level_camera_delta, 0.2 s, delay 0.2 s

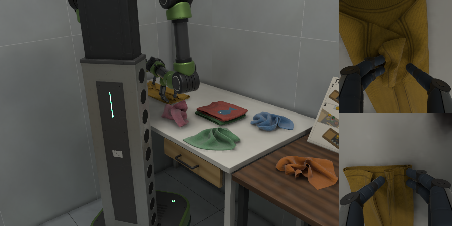R -27 668 1830, 12 99 9, -79 15 -59, 40, tips 0 -29 146, 12 28 147, -12 28 147. L -162 661 2093, 12 99 9, 93 -14 33, 39, tips 0 29 146, 12 -28 147, -12 -27 147. Base. Camera 1479, -2 38 92, 100 5 0

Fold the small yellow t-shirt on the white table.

R531501522500500500500t500500500i500500500m500500500 L533501524500500500501t500500500i500500500m500500500 B500500500
